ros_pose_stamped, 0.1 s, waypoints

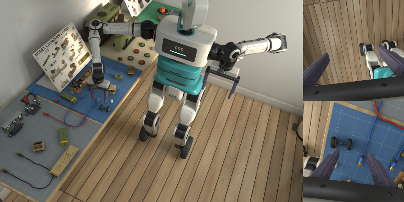R 416 -376 853, 0 0 -100, 14 -99 0, 72. L 339 281 1184, 0 0 -100, 0 -100 0, 128. Base. Camera 1437 310 2191, -64 -22 -74, -41 91 9
right_pose: {position: {x: 0.4165, y: -0.3755, z: 0.8535}, orientation: {x: 0.997, y: 0.072, z: -0.001, w: 0.002}}
right_gripper: {position: 0.0719}
left_pose: {position: {x: 0.3392, y: 0.2813, z: 1.1837}, orientation: {x: -1.000, y: 0.000, z: 0.000, w: 0.000}}
left_gripper: {position: 0.1280}
base: {forward: 0.0000, left: 0.0000, turn_left: 0.000}

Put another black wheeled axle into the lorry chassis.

right_pose: {position: {x: 0.4275, y: -0.3458, z: 0.8485}, orientation: {x: 0.997, y: 0.080, z: 0.002, w: -0.004}}
left_pose: {position: {x: 0.3385, y: 0.2822, z: 1.1841}, orientation: {x: -1.000, y: 0.000, z: 0.000, w: 0.000}}
base: {forward: -0.0003, left: 0.0000, turn_left: 0.000}
